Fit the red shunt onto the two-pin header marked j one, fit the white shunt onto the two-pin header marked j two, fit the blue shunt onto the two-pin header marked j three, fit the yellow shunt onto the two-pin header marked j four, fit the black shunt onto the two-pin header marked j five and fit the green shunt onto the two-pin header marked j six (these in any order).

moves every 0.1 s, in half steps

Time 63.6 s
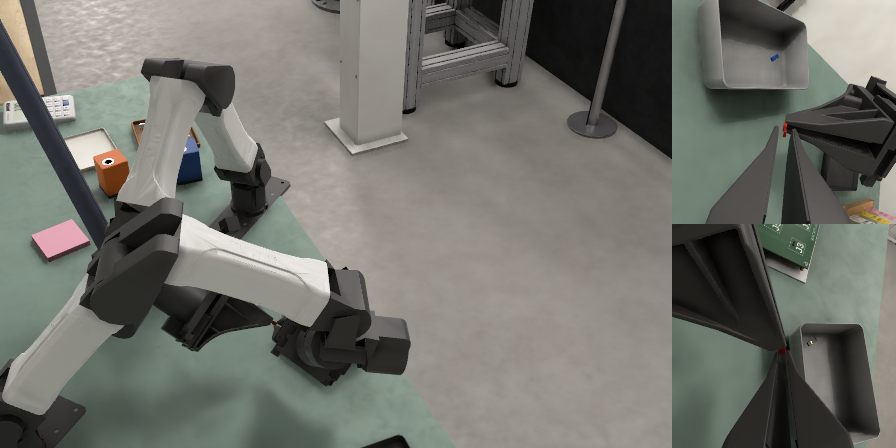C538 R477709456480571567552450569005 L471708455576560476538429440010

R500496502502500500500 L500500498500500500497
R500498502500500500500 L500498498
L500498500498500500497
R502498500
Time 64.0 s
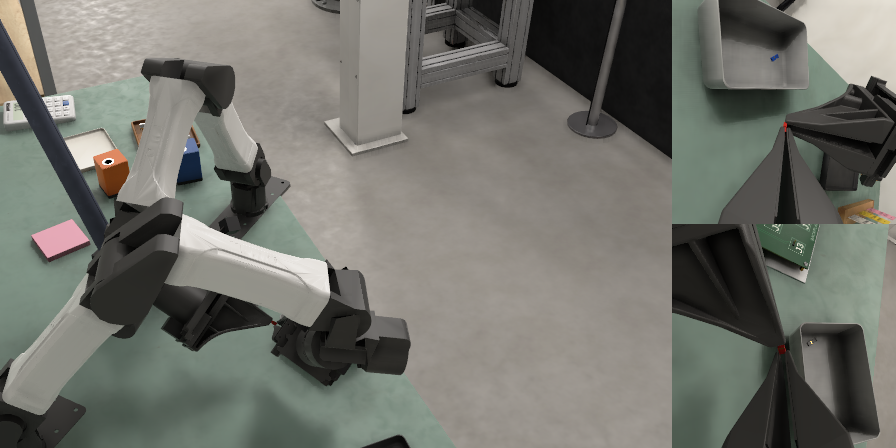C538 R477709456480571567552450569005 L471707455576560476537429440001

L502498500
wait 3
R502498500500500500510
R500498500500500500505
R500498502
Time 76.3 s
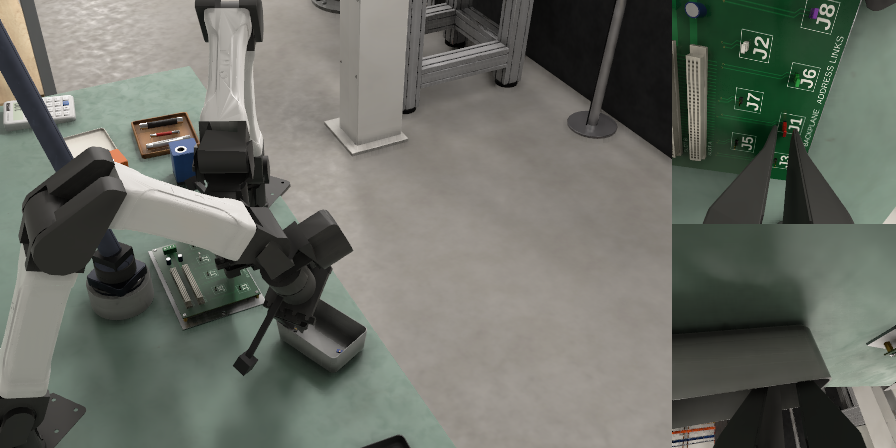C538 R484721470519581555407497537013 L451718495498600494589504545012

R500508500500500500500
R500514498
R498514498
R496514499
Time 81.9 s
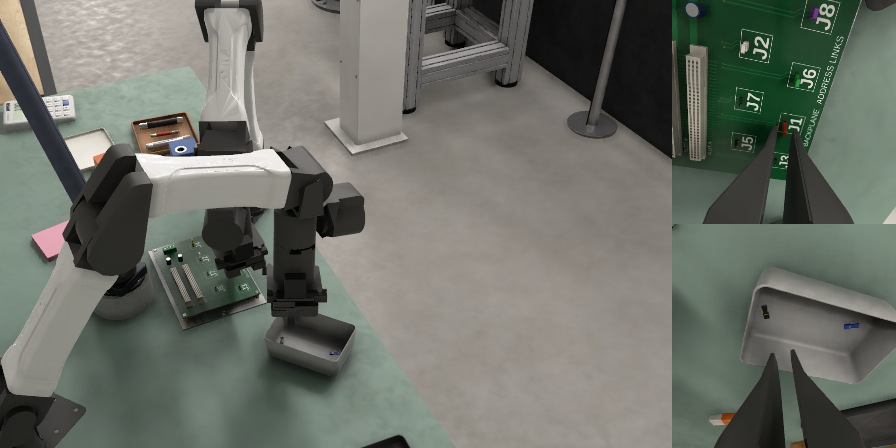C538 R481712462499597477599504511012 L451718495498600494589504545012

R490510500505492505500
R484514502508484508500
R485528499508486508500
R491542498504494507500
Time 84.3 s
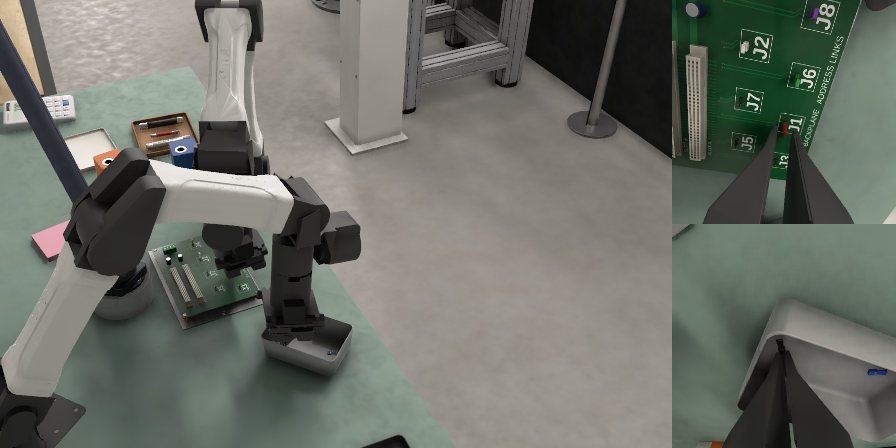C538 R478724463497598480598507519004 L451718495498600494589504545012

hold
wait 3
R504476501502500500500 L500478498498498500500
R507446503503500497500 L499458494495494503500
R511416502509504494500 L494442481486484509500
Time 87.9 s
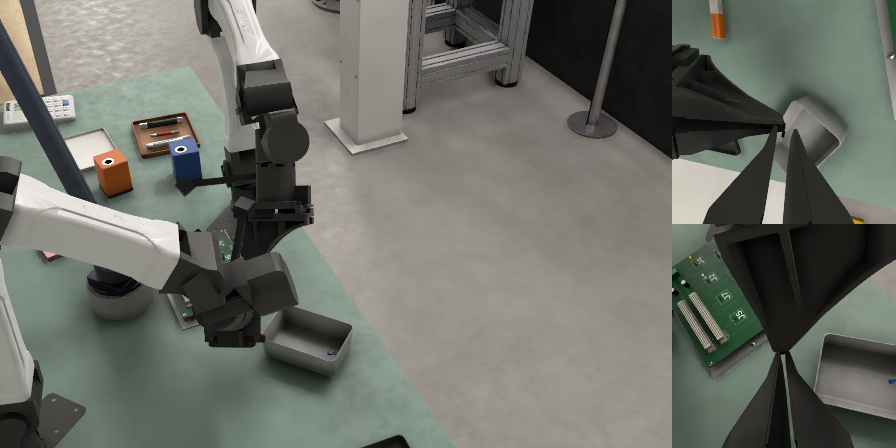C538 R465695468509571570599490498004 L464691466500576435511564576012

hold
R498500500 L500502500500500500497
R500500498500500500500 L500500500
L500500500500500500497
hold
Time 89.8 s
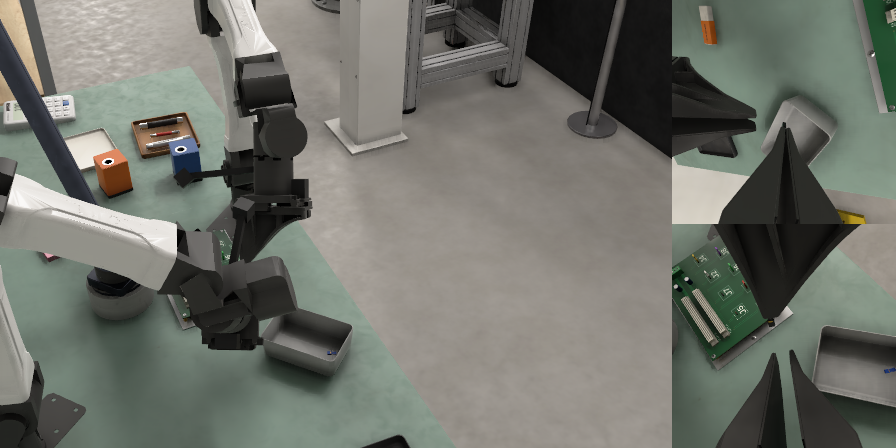C538 R466692463510571569599490496010 L462690470498580440518559578001

R521458456505514493500 L449546538541558472500
R525464457505516493500 L436570545552574468500
R524470460502514491500 L436580554561588463500
R520474463502512491500 L445576554561592463500
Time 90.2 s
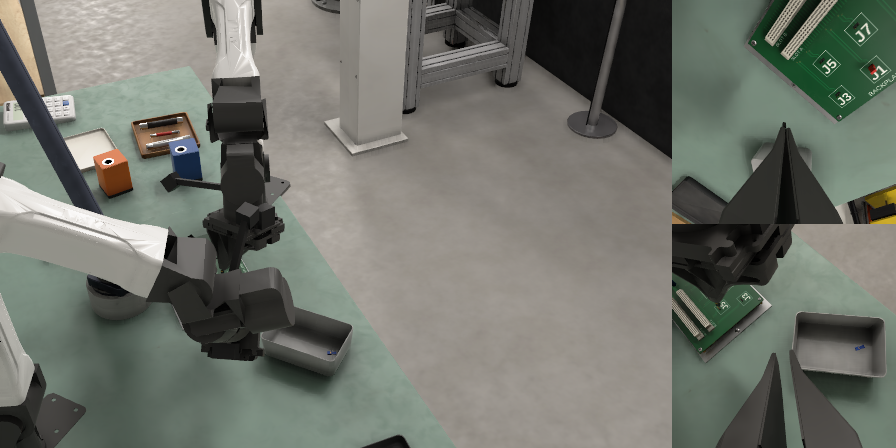C538 R470689455519571568598487486010 L450703479495596473565524572001

R513478466500512492500 L461568546551582470500
R510482471498510492500 L475562536540564477500
R507484478498508492500 L487554525526540486500
R506490482498506492500 L493544516515520493500
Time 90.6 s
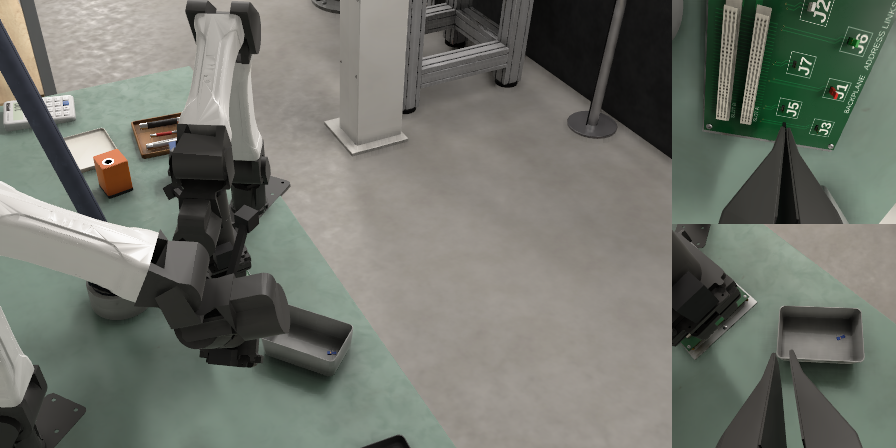C538 R471686451524570567597484481010 L446713484501600495588501548001

R503492487 L498528509
hold
hold
hold
L498510502503502497500
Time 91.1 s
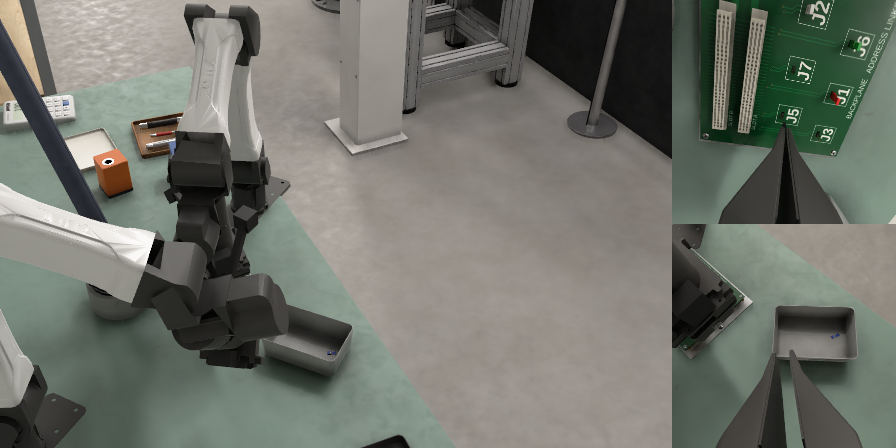C538 R472686450527570566596482480010 L446716485501600496589500546001

L496510501503500497500
hold
L498504498
L500502498500500498500
L502500498498500498500
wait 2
L500504500502500500500
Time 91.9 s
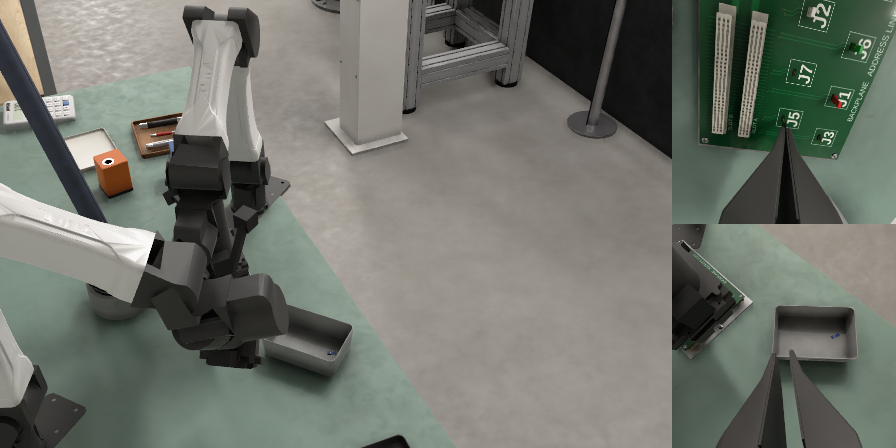C538 R472686450527570566596482480010 L445716485502600498589499546001

L500510502504500499500
L500516500504500499500
L502520500503498497500
L500518502503500497500
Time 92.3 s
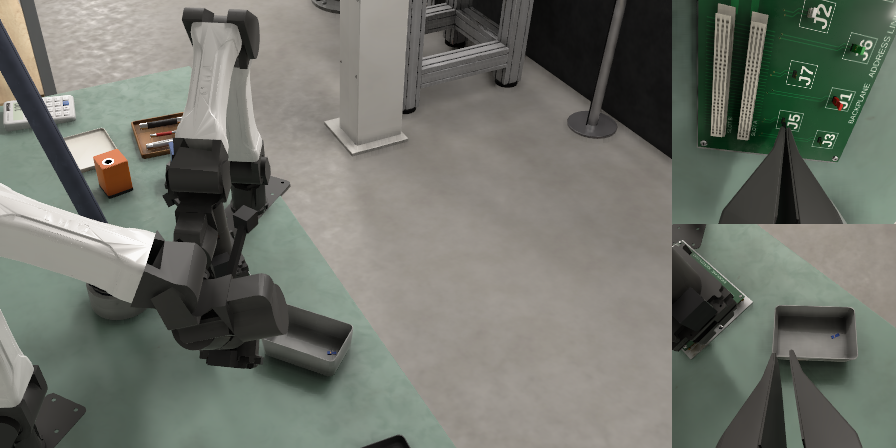C538 R472686450527570566596482480010 L445718485502600499589499546001

hold
hold
L504518499500500498500
L504524499496500499500
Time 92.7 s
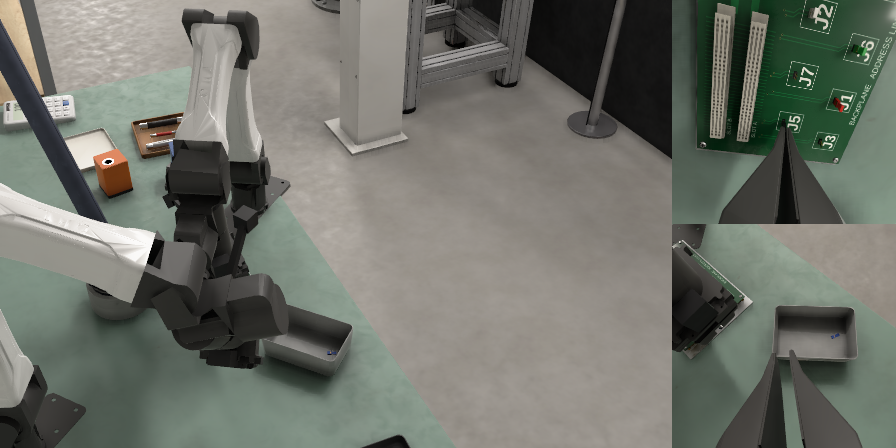C538 R472686450527570566596482480010 L446718485502600499589498546001

L502526500495502497500
L502524500493502497500
hold
hold
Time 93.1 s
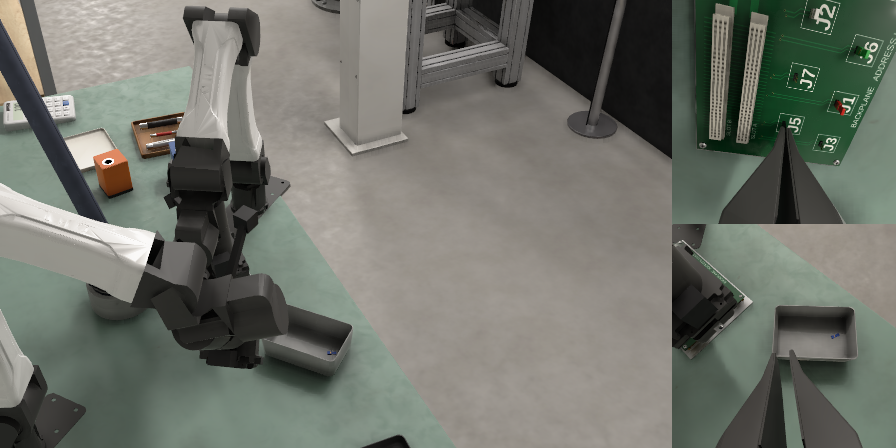C538 R472686449527570566596482480010 L445718485502600495589501546001

L502514498500502498500
L502504500
L502502500
hold
L502504498498502500500
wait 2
L500502500500500500511
L500500500
hold
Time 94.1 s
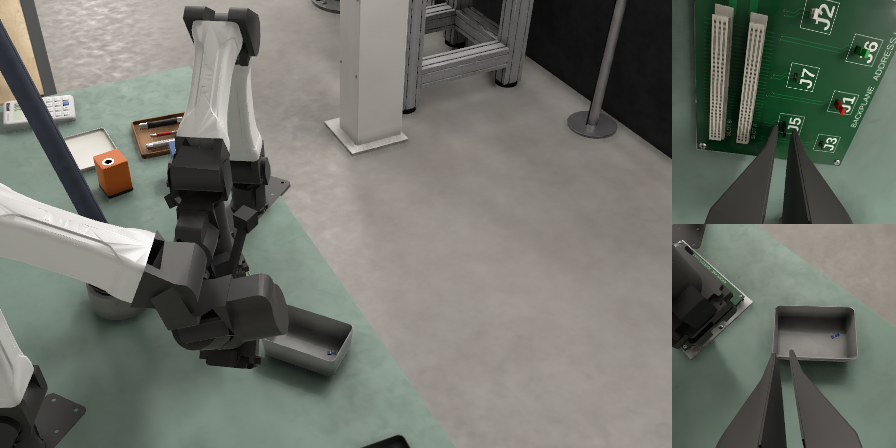C538 R472686449527570566596482480010 L445718485502600496589501546012

L500500498
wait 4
R500498492 L503478495498500500500
R501498487497504497500 L508458492498506500500
R501498479497506497500 L519450485498524500500
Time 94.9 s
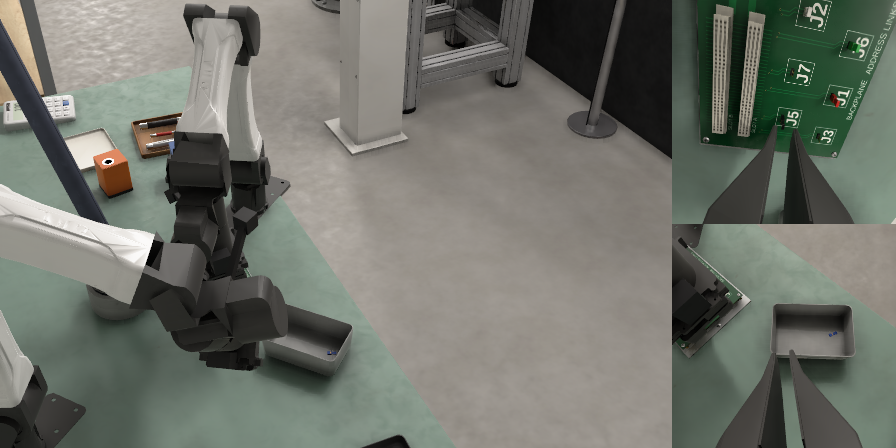C538 R472685449527570566596482479010 L446716485502600496589500545012

R500500473497508497500 L536458479498546502500
R501500467497508497500 L555472471498570502500
R501498467497508497500 L565486463500586502500
R503496467497510497500 L576494456500594500500
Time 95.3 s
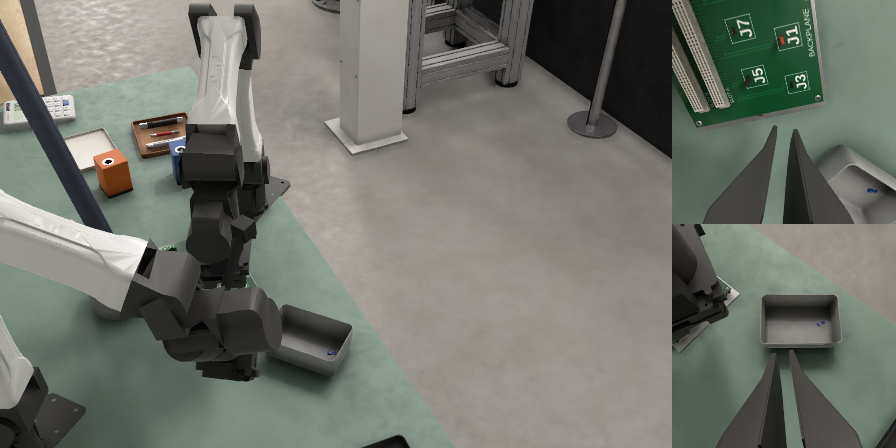C538 R473685443532570564594480474010 L456710479499600495600501498012

R503494467497510497500 L581496451498596500500
R502494465495510495500 L584496446496598501500
R500494465495510495500 L584498444496598501500
R501496467495510497500 L583502440496598499500
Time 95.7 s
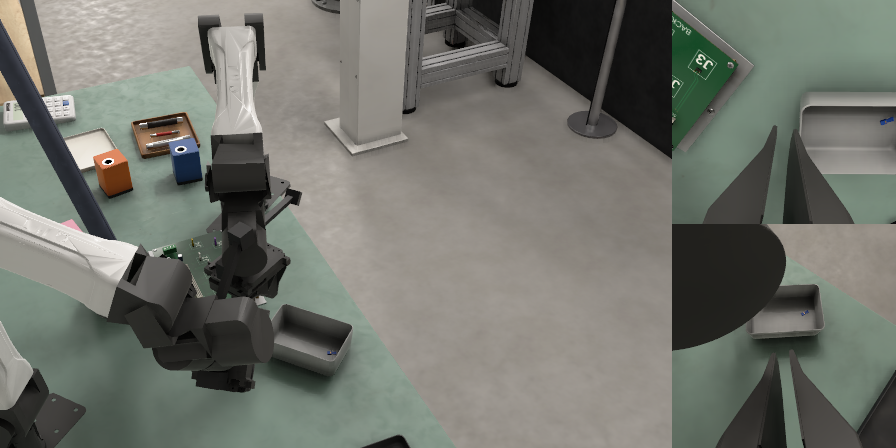C538 R474684438538570561592477469010 L470710471496600494583500445012

R499500469495510497500 L578504437496596499500
R498502472495508497500 L573508434494596499500
R496502474495506497500 L568510437494592501500
R495502479 L554512451496574501500
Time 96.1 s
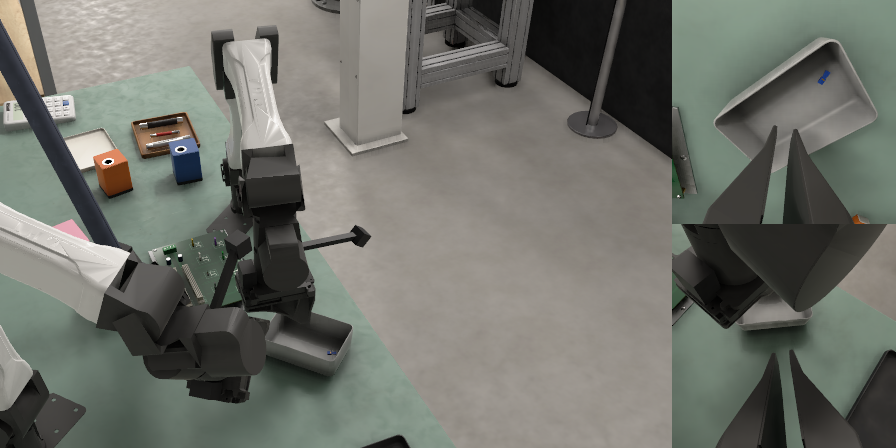C538 R475684432542570557590475465010 L485711458493599493529495404012

R494504485496504499500 L539510462496554501500
R494502491 L520506479498530500500
L508504492
hold
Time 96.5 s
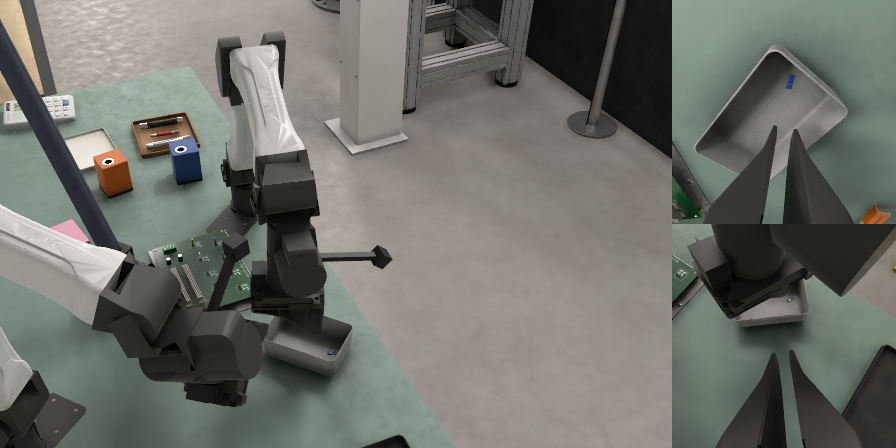C538 R475684431543571556590474464010 L489712454492599492511493401012

hold
L508506498500504510500
L514510497500510516500
L522514497501512520500
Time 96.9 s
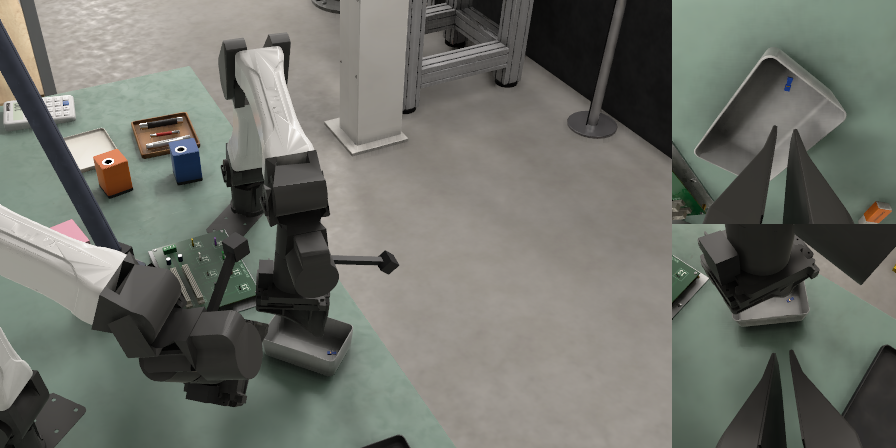C538 R475684431543571556590474464010 L490713454486599492508493401012

L522518499501512520500
L515540501502508516500
L505562505
L499560506
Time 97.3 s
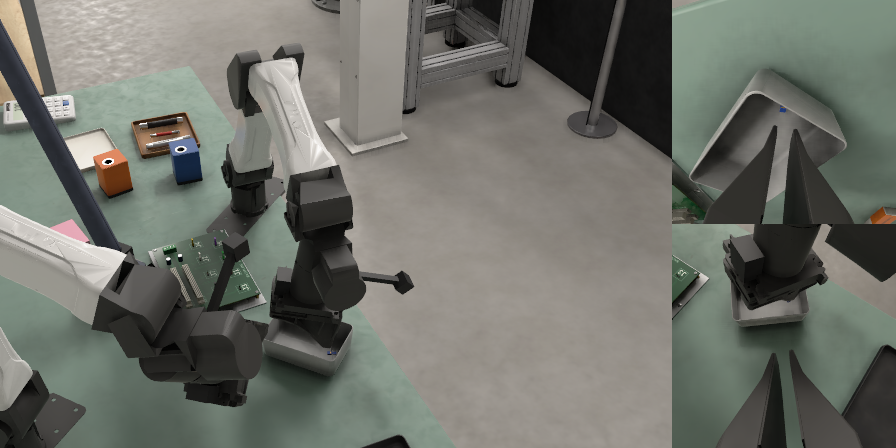C538 R475684431543571556590474464010 L492719454478597492503493400012

L500546508
L501528506
hold
hold
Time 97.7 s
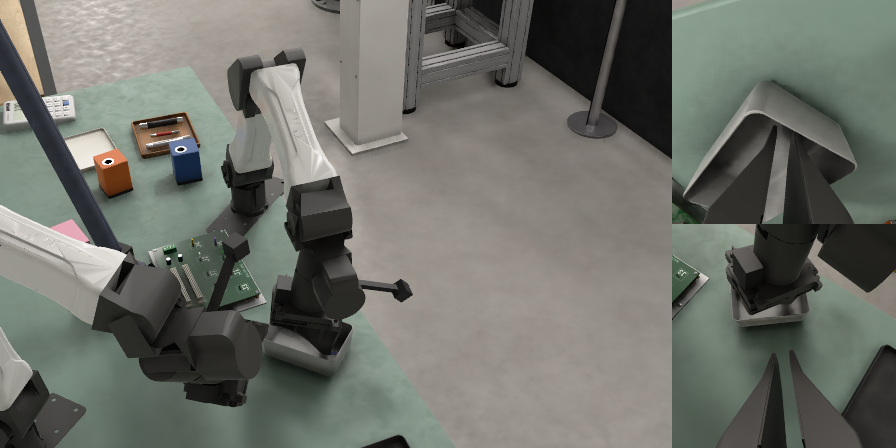C538 R475684431543571556590474464010 L492722454478597493504493400012

hold
L506508501502500500500
L510506500
L509510502
L505514503502500500500
L499518504
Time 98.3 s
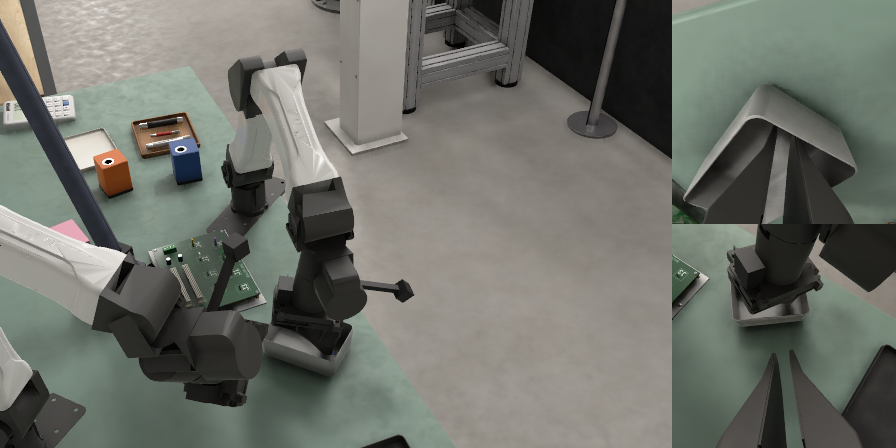C538 R475684431543571556590474464010 L493723454478597493504494400012

L495522505502502502500
hold
hold
L504512499502500500500
L507510494500498500500
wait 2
L502506498500500500497
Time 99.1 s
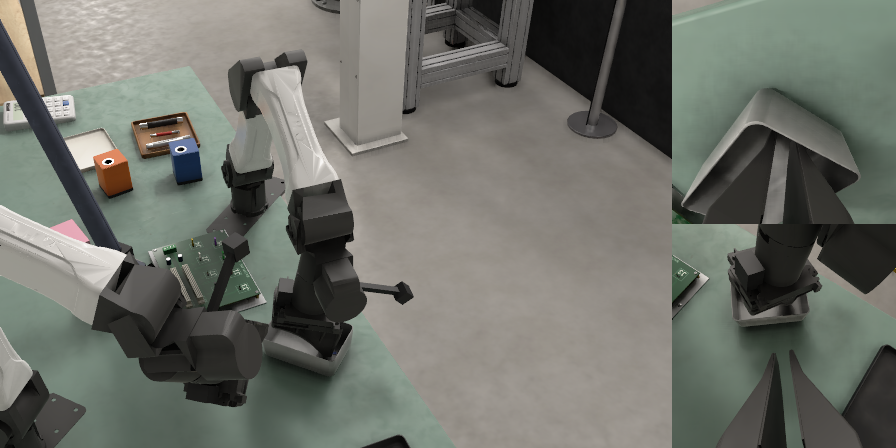C538 R474684431543571556590474464010 L493724455478597493504493400012

L498504500
L498504502500500500497
hold
L500506502500500500497
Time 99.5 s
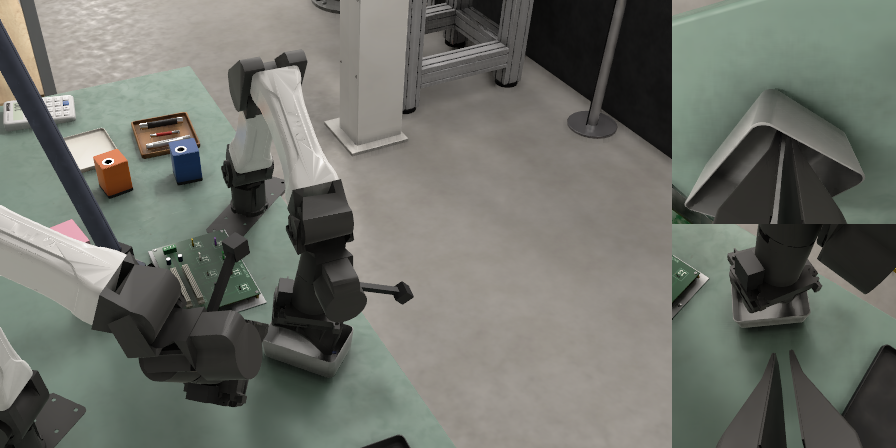C538 R474684431543571556590474464010 L492724455478597493503493400005

hold
hold
L498504502500500500506
hold
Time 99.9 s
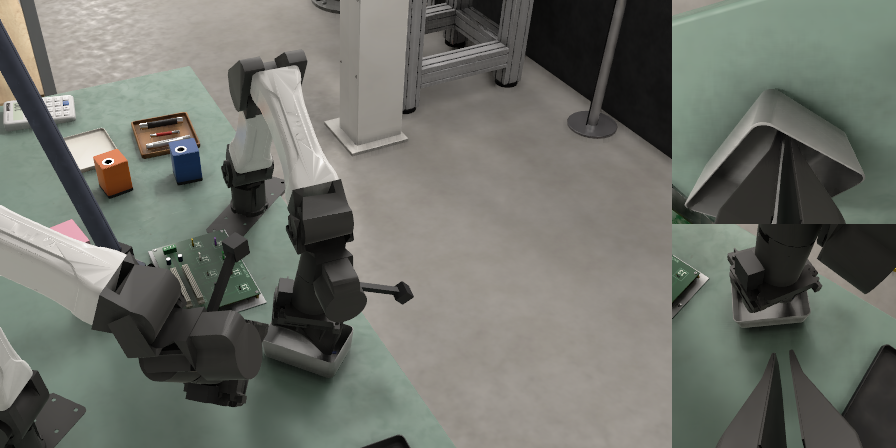C538 R474684431543571556590474464010 L492724454478597493503493400004

hold
R494504512491488496500 L502476498498500498500
R494508526481472490500 L503446495496498499500
R488514546465448479500 L506416499496492501500
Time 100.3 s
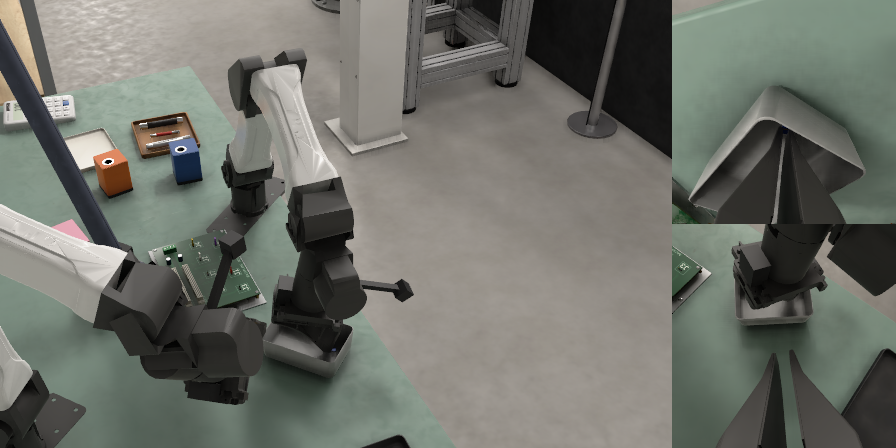C538 R473684433541572556591470472010 L492721455478597494504494400004

R484520563454426469500 L501400506497480505500
R477524569449414465500 L495422530505454513500
R472526564446410463500 L486456556514428524500
R470526556446406463500 L479482568521410530500
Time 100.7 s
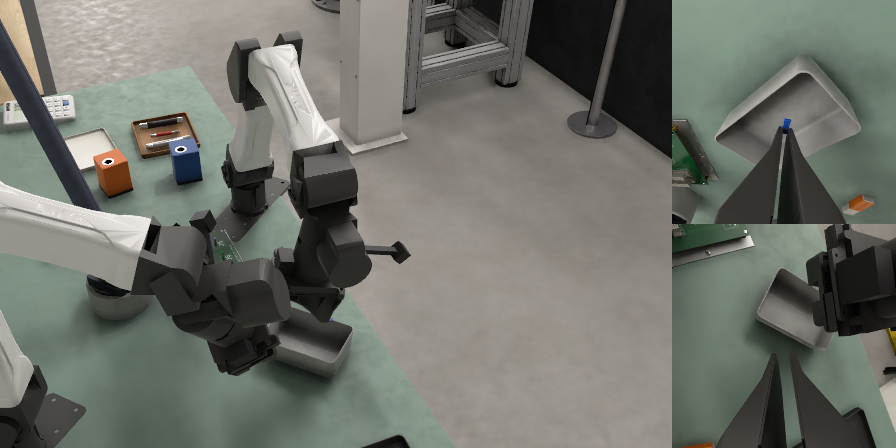C538 R469688445530581551582451531010 L491709460472596492529500404004

R468524550448404463500 L471494572526404533500
R471524544453402464500 L460500569533402536500
R471522542453400466500 L454504566538402539500
R472520539454398468500 L449504555540406540500
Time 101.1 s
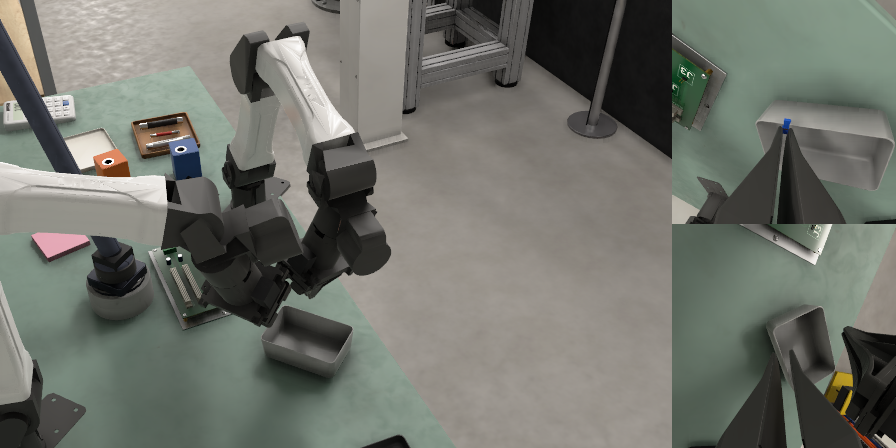C538 R463693454522589540532455583010 L485710472458590489576528441004

R474516539454394468500 L448506549544406541500
R478512538456392467500 L447510539549408542500
R484510538458394469500 L448510534553410543500
R489506540458394471500 L449502526557412544500
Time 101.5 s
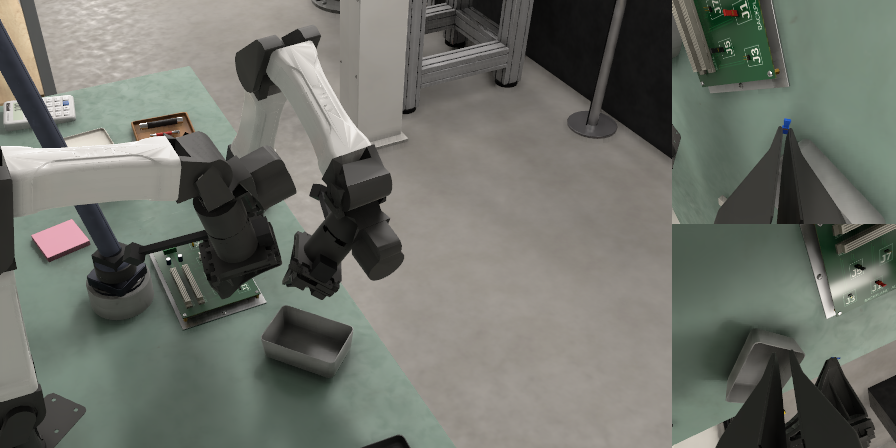C538 R459695461519594528461481590010 L475712480442580486581559504004

R491504543456394471500 L452492521557414544500
R495498550456392471500 L454484515560414546500
R499494558456390471500 L459478509562414547500
R501488566458392471500 L465468500564418547500
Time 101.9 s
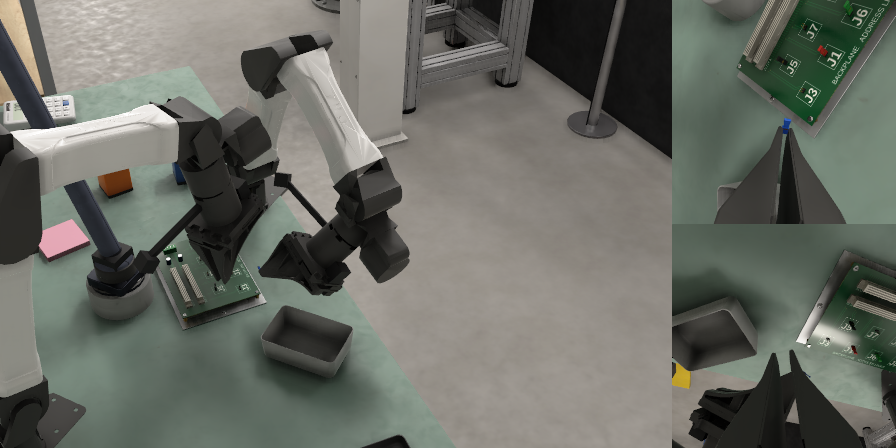C538 R458695469521596517416509553010 L467710484431570481549565559004

R500484572458396471500 L470462493565422549500
R500486574461406472500 L475460489567424550500
R503494567468422477500 L481462490567428550500
R504510546478448485500 L488470491555444543500
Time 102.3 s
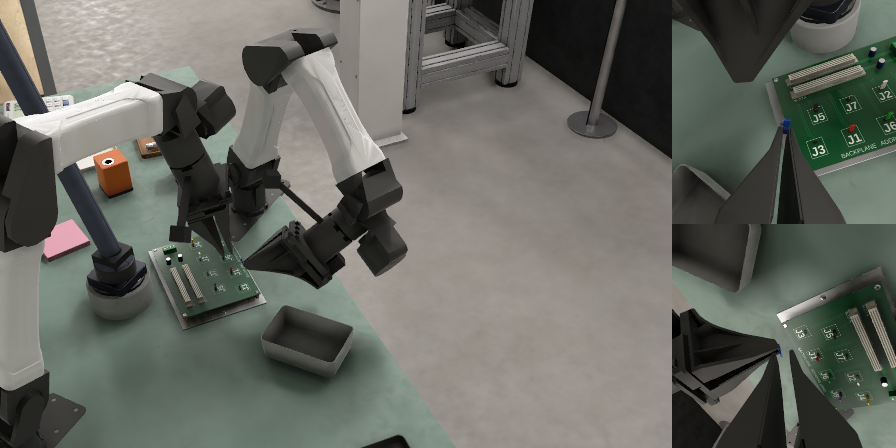C538 R458693483532594509407533482010 L461704482422555471486531594004

R506522525488472492500 L494478491538460532500
R507520511 L499486494520478518500
hold
hold
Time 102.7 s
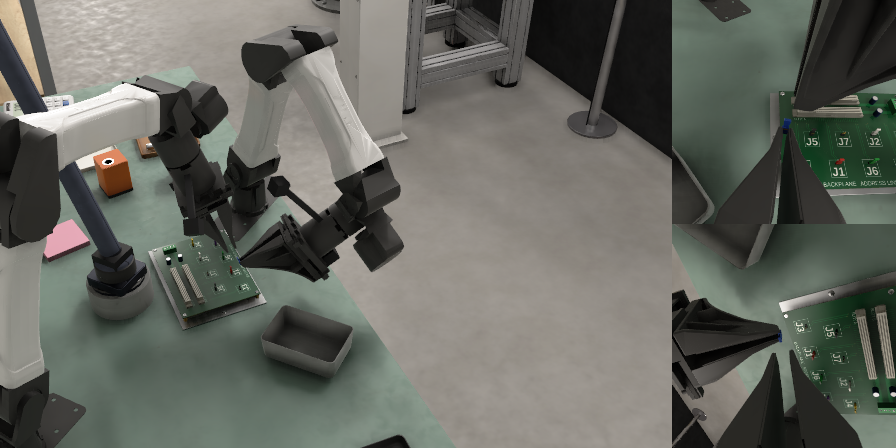C538 R458694486534594509411535470010 L461702481420550467468511594004

hold
R504506499498498498500 L493488504503496505500
R504498499498496498500 L487482507506498507500
R502498502498494498500 L487478507504496507500
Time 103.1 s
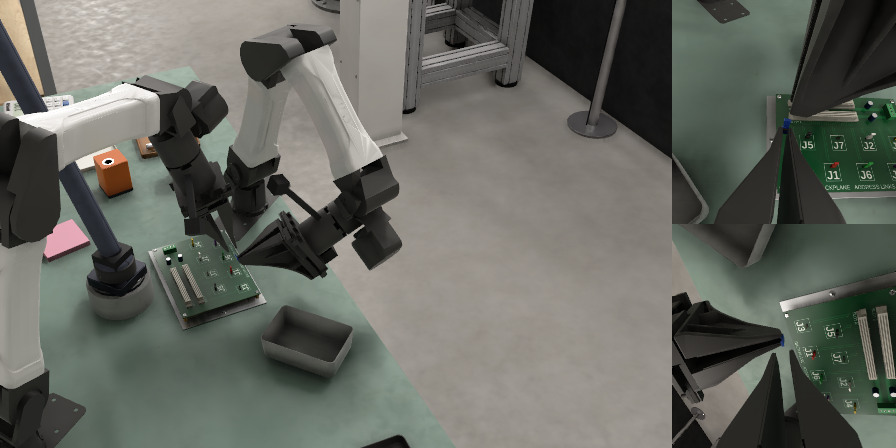C538 R459694486534593510412535469010 L460701482419549467467508594004

R502498502 L491478504
R504498499498496500500 L490478502
L494480501500496502500
R502498502500496500500 L494484501
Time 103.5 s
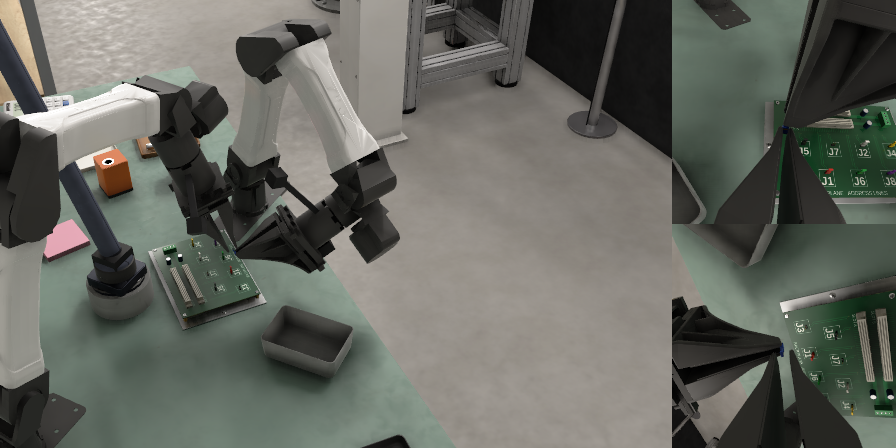C538 R459694486534594509412535467010 L459698482419548466465508594004

L494486501
L496490501499498504500
hold
hold
hold
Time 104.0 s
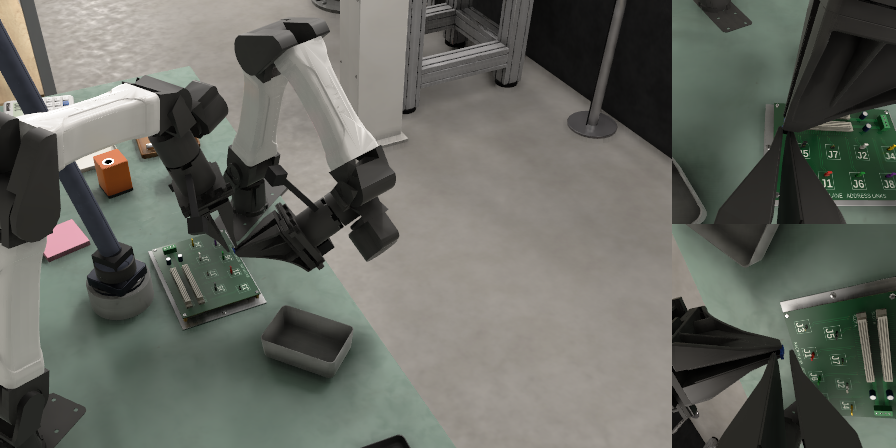C538 R459694486534594509413535466010 L459697482419548465465508593004

R500498502500500500497 L498496500500500500500
L500498500
R502498500500500500497
hold
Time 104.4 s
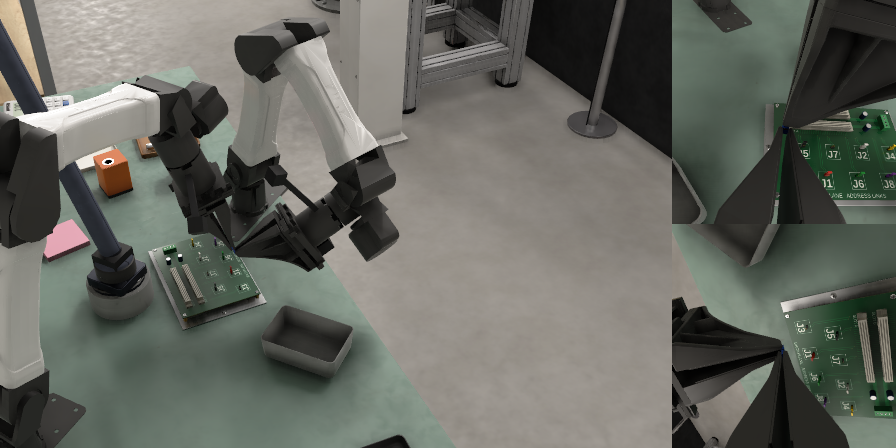C538 R459694486534594509413535466001 L459697482419548465465508593004

L500498500
hold
hold
R500498502500500500506
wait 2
L500500500500500500510
L500500500500500500508
L500500500
hold
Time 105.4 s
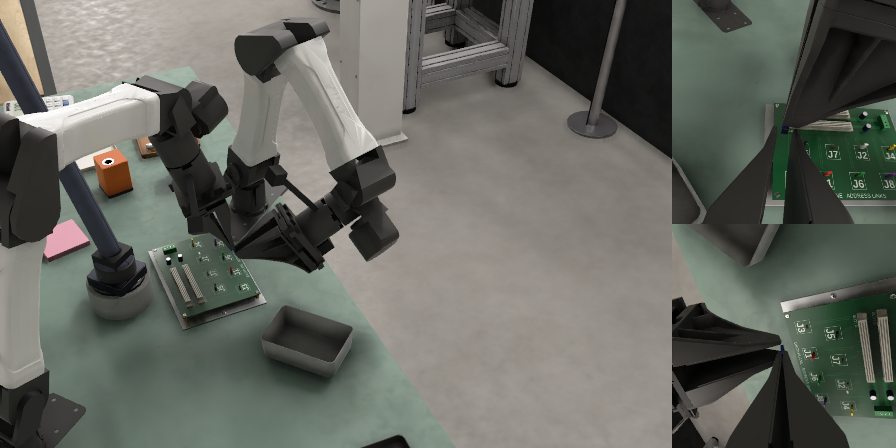C538 R459694486534594509413535466001 L459697482419548465465508593012

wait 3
R494484501 L515496503
R491478506499498504500 L530486507499498496500
R496510517494494520500 L553462508491490486500
R501558531488488538500 L568440511477480472500
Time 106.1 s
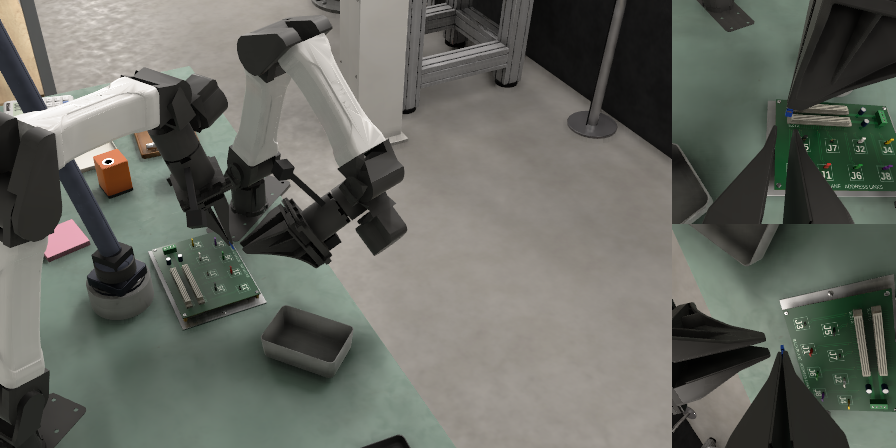C538 R458692487531595509412532465001 L463695483421549463463510592012

R502612536483486551500 L575414516466470459500
R504636528483488551500 L570400521460464450500
R503612514488494538500 L552410521467468454500
R501572504 L534434515476476467500
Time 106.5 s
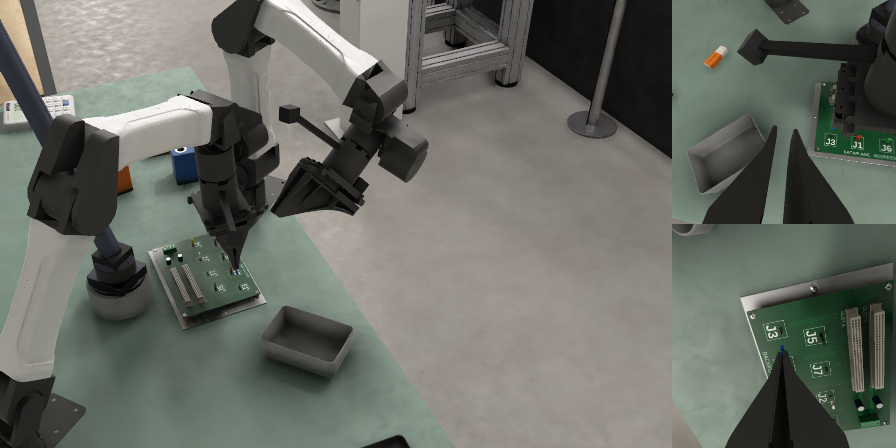C538 R458713492501600501410502456001 L476679486446557438453541578012

R502532500 L520462506486486483500
R502514500 L513482501492492492500
hold
hold
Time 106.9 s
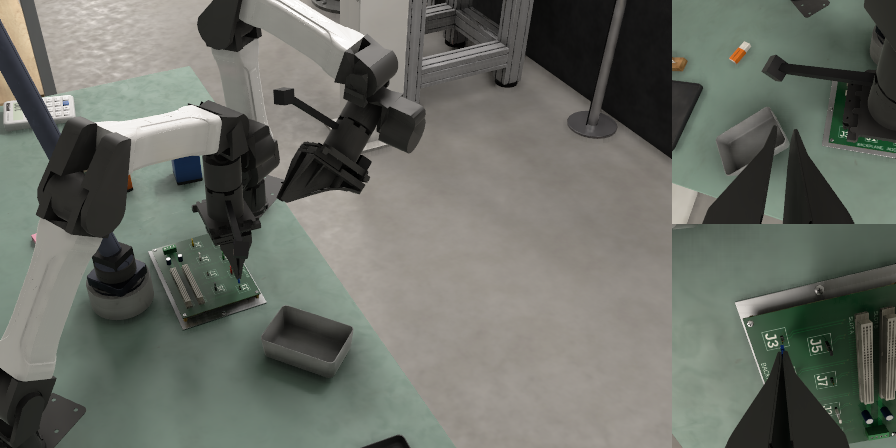C538 R458716493500600501410501456001 L478675488453557433452547574012

R502498498500496498500
R503490497501494496500
R505490497503496495500
hold
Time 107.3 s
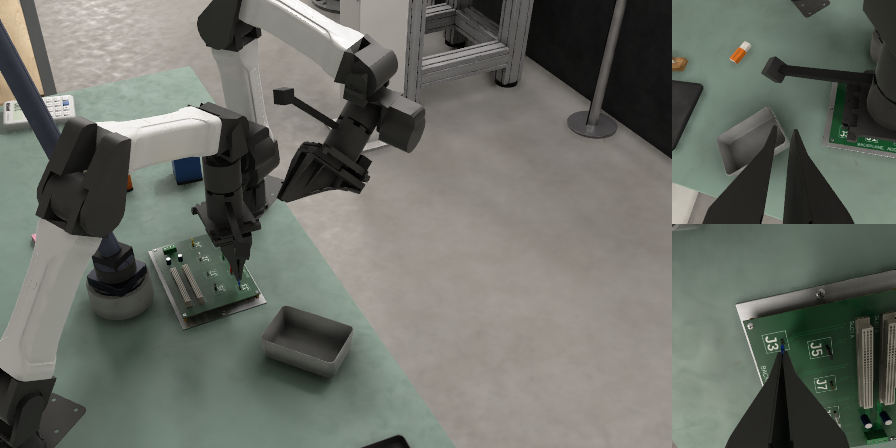C538 R459716493501600501411501454001 L478675488453557433452547574012

R500490502
R498494500502500498500
hold
R502494500
R502494500502500500500
hold
hold
R500492502
R500490502
R500488502
R502488502
hold
R501488504
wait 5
R500488502
hold
hold
R502486500505496497500
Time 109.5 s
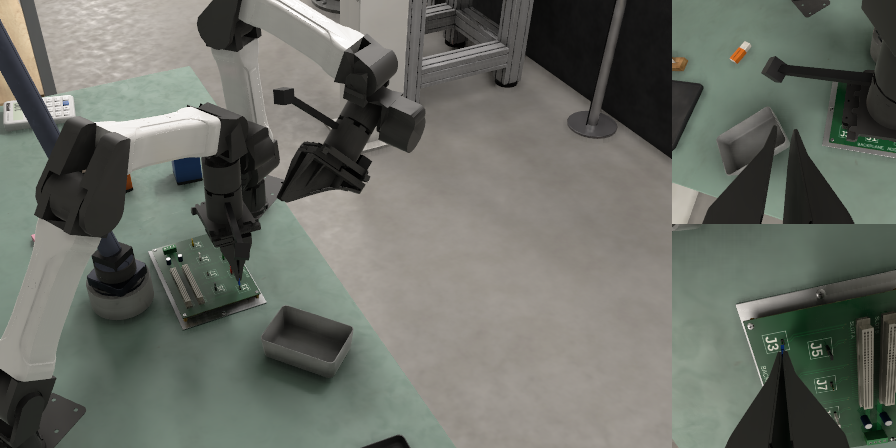C538 R458716493501600501411501454001 L478675488453557433452547574012

R502482500507494494500
R500484498507494494500
hold
R498494498502498500500
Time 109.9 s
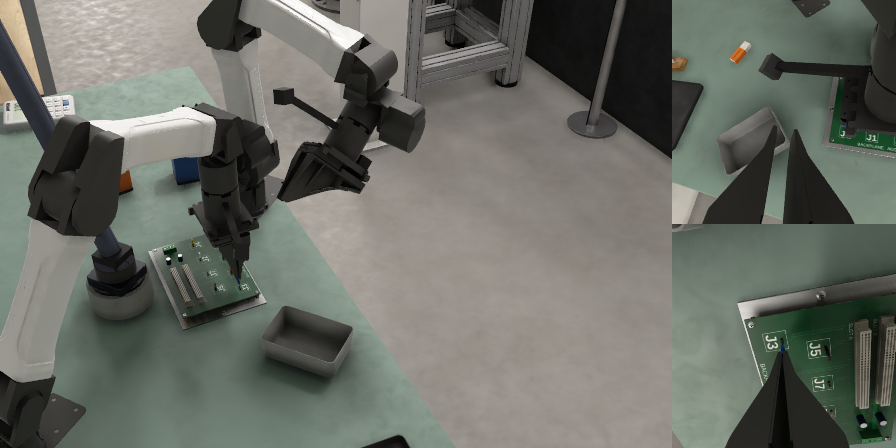C538 R458715492502600503412503452001 L478675488453557433452547574012

R498498500
R500498500500500500500
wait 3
R502494502504498499500
R502492502503498497500
R502490502503498497500
R502490498
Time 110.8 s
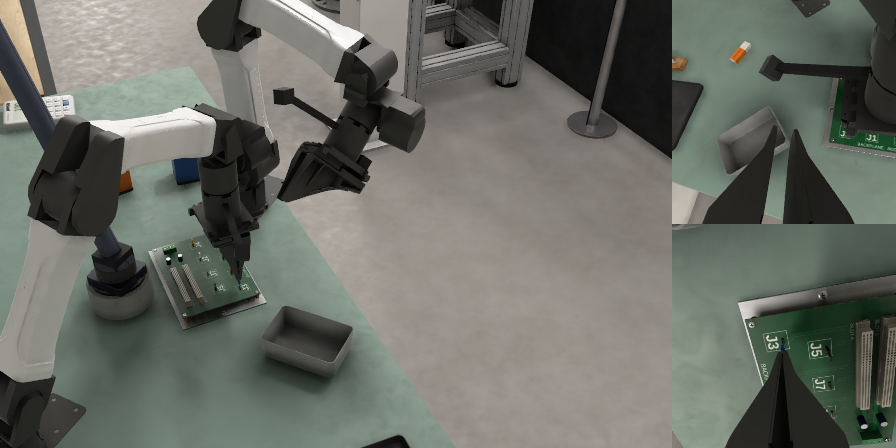C538 R459715492503600504413504452001 L478675488453557433452547574012

R500494500
R500498500502500500500
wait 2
R502490502503498497500
R502486502505498497500
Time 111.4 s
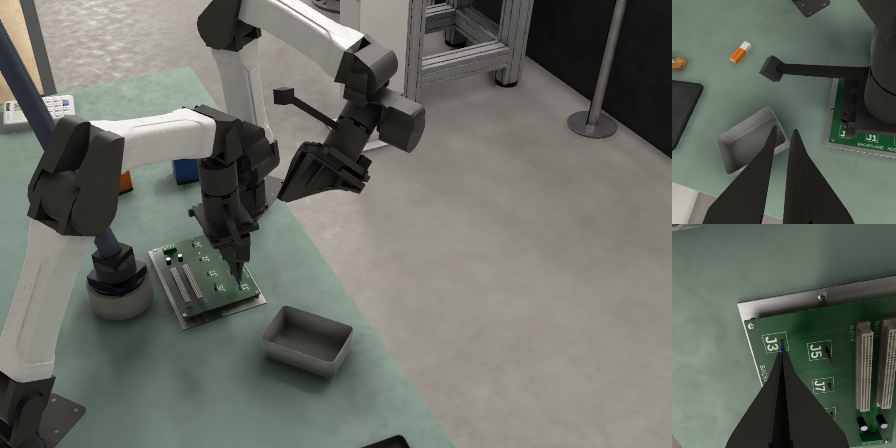C538 R459716492503600504413504451001 L478675488453557433452547574012

hold
hold
R500494502502500500500
R500496502
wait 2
R500506500498500500500
R498516498497500503500
R496526499497500505500
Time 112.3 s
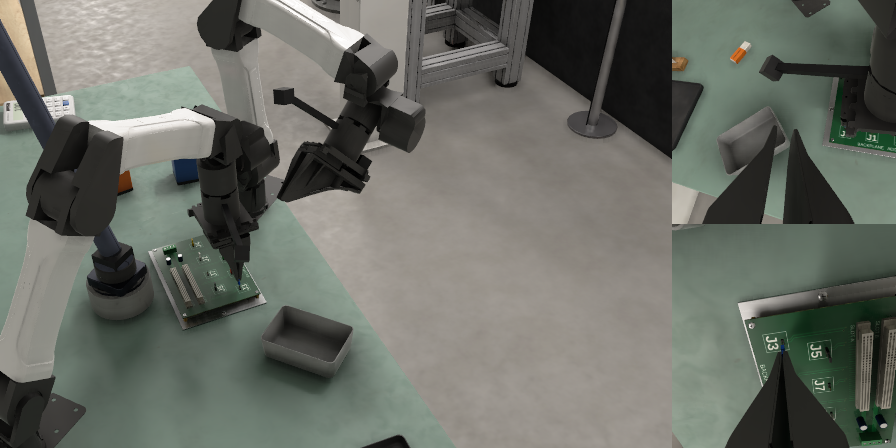C538 R458716492503600504413504451001 L478675488453557433452547574012

R492530500495500507500
R493530497
R493528497
hold
hold
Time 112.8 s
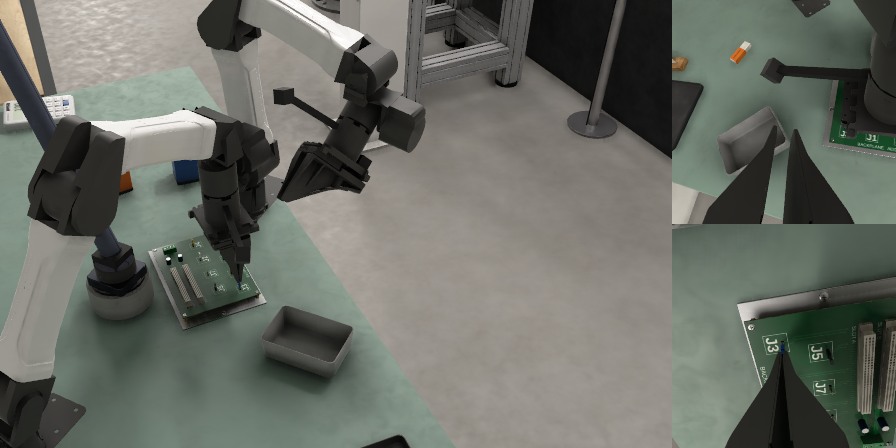C538 R458717493502600504413504451001 L478675488453557433452548574012

R489536498496502509500
R487546499497506513500
R484550500497506513500
R483550498499506513500
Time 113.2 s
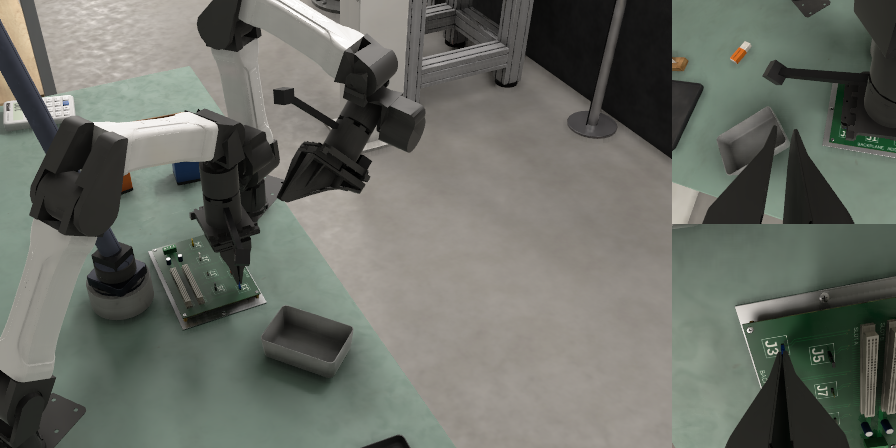C538 R458718493501600504412503453001 L478675488453557433452548574012

hold
R483546498
R491528498500502508500
R498508498501502504500
R500506498500502502500
R498506498
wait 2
R498502498502502502511
R498498500502500500500
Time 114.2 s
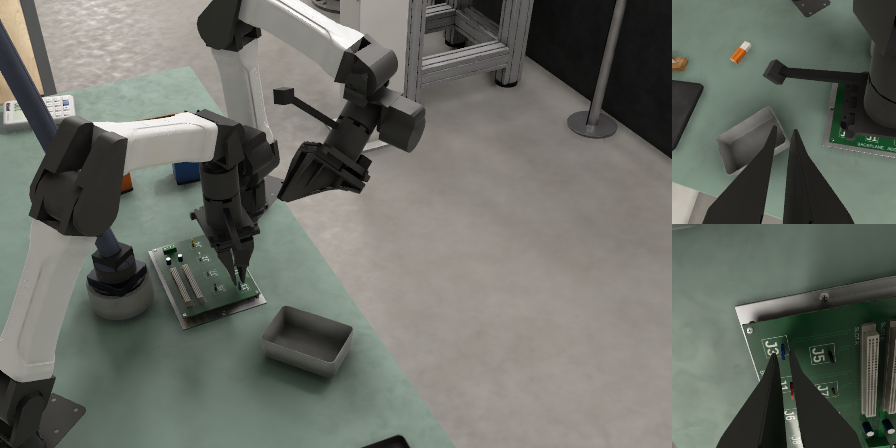C538 R459718492502600504412504454010 L478675488454557432452548574012

hold
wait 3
R500476500
R502454502503500497500
R503424503
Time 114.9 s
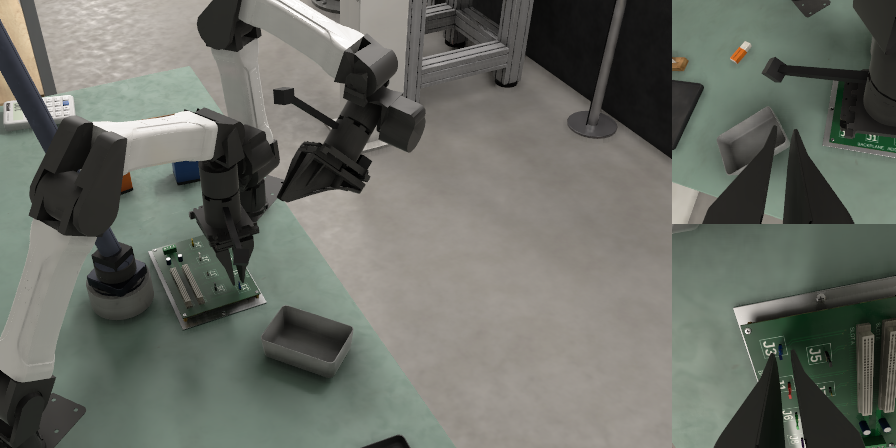C538 R458716492502600503412503453012 L478675488454557432452548574012

R505406505
R505414505503500497500
R504436501500500500500
R504464499
